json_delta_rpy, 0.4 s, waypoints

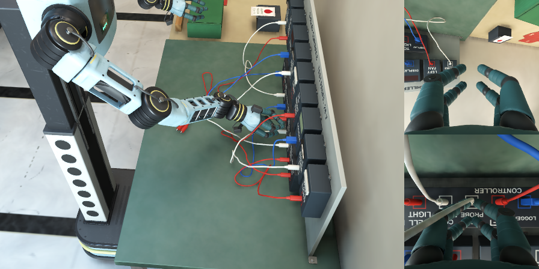R 650 -60 96, 91 -1 -42, 1 100 0, 2, tips 19 -8 131, 19 10 131, -19 7 131, -19 -6 131. L 354 423 228, 87 31 -37, -34 94 0, 18, tips 18 18 131, 19 -17 131, -19 -17 131, -19 17 131. Base. Camera 466 -966 1112, -5 64 -76, 100 8 0

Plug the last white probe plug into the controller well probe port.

{"right": {"position": {"x": 12.8, "y": -2.1, "z": 0.4}, "rotation": {"roll": -0.1, "pitch": -0.4, "yaw": 0.0}, "grip": 0.00, "thumb": {"thumb_x": -0.5, "thumb_y": 3.2, "thumb_z": -0.8}, "index": {"index_x": 0.0, "index_y": -5.8, "index_z": -1.7}, "middle": {"middle_x": 0.0, "middle_y": -3.4, "middle_z": -1.4}, "ring": {"ring_x": 0.0, "ring_y": 3.3, "ring_z": -1.4}}, "left": {"position": {"x": 0.7, "y": -0.2, "z": -0.2}, "rotation": {"roll": 0.1, "pitch": 0.0, "yaw": -0.1}, "grip": 0.17, "thumb": {"thumb_x": 0.0, "thumb_y": 0.2, "thumb_z": 0.1}, "index": {"index_x": 0.0, "index_y": -0.8, "index_z": 0.3}, "middle": {"middle_x": 0.0, "middle_y": 0.8, "middle_z": -0.5}, "ring": {"ring_x": 0.0, "ring_y": -0.1, "ring_z": -0.4}}, "base": {"forward": 0.5, "left": 0.0, "turn_left": 0.1}}
